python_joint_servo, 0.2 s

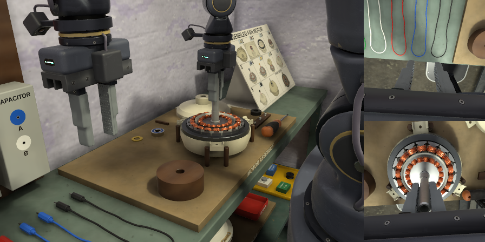R joints -9 29 10 106 -31 54 38, 436 -121 163, 3 0 -100, 1 -100 0, 16. L joints -8 9 -15 106 -20 64 2, 394 298 230, 0 0 -100, 0 -100 0, 34. Torso joints 542. Base. Camera 60 577 405, 53 -77 -37, -83 -56 -3
right.servo_j([-0.163, 0.501, 0.180, 1.852, -0.537, 0.951, 0.660])
right.gripper.move(0.016)
left.servo_j([-0.146, 0.153, -0.259, 1.857, -0.345, 1.122, 0.038])
left.gripper.move(0.034)
torso.move(0.542)
base.move(0.000, 0.000, 0.000)

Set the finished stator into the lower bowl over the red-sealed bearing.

right.servo_j([-0.166, 0.500, 0.177, 1.860, -0.543, 0.938, 0.666])
right.gripper.move(0.000)
left.servo_j([-0.146, 0.153, -0.259, 1.859, -0.345, 1.120, 0.038])
